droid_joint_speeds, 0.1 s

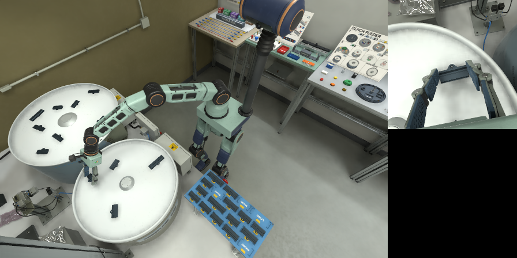R joints 24 65 7 49 10 39 -34, 799 -233 35, 50 4 -87, 8 -100 1, 62. Torso joints 424. Base. Camera 657 446 1011, -40 -41 -82, -70 72 -3

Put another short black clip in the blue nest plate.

[-0.05, -0.30, -0.01, 0.34, 0.00, -0.06, 0.08, 0.58, 0.000, 0.000, 0.000, 0.00]
